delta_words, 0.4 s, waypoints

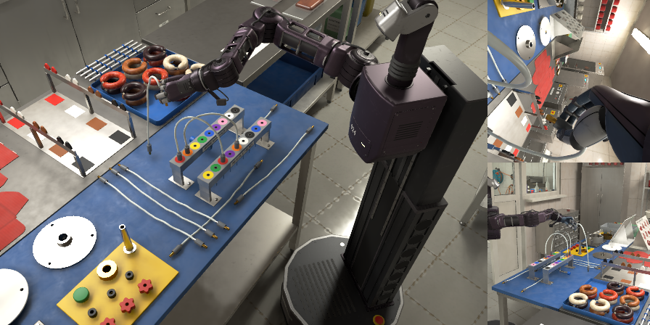R -225 756 969, -63 55 54, -71 -13 -70, 11, tips 12 28 104, 20 50 105, 5 52 104, -8 36 47, -18 35 43. Base. Camera 1077, 0 73 68, 100 0 0

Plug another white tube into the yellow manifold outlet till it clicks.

R near 1 tipaway 0 close 11t502516494i498490496m500494497r500499501l501499501 B500500500
